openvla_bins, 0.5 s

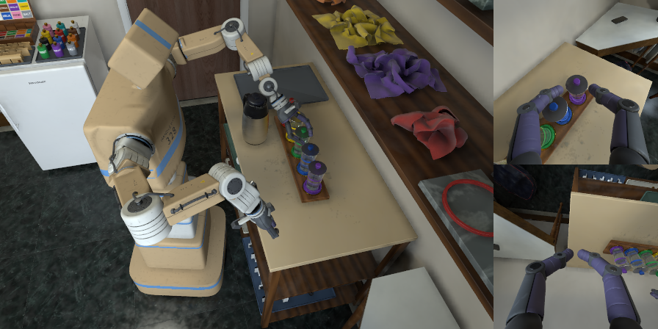R 84 191 1053, 40 48 78, -30 -74 60, 5, tips 0 -11 146, 0 10 147. L 222 -102 1299, 61 78 15, -63 60 -50, 40, tips 0 28 146, 0 -28 147. Base. Camera 1205, 2 -64 -77

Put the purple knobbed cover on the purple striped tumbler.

128 128 128 128 128 128 10 128 128 128 128 128 128 119 120 130 128 128 128 80 128 128 128 128 128 128 128 128 128
